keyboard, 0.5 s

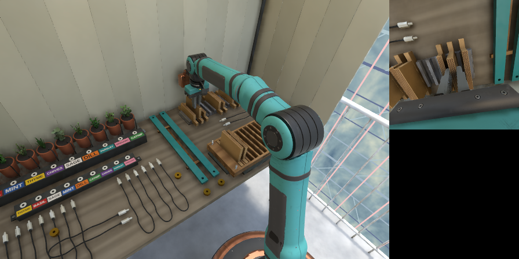R 27 714 898, 0 100 0, -82 0 -57, 13. Base. Camera 805, 2 70 71, 100 -3 0

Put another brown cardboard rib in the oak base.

> d10 r72 s13 x3
